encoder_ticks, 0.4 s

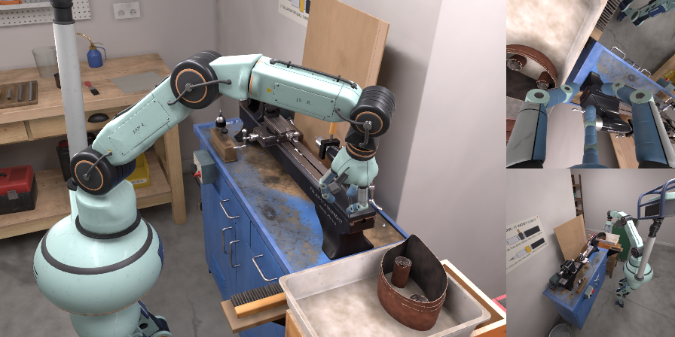R joints 42 38 57 15 90 -135, 470 -344 1157, 3 26 -97, -2 97 26, 40, tips 0 -28 147, 24 14 146, -24 14 147. Torso joints 312. Base. Camera -34 -1054 1755, 32 79 -52, 93 -37 0
2527,2479,2701,2224,3071,516,40,0,-28,147,24,14,146,-24,14,147,312,0,0,2048

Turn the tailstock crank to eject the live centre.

2639,2551,2706,2484,3018,453,39,0,-27,147,24,14,146,-24,14,147,312,0,0,2048
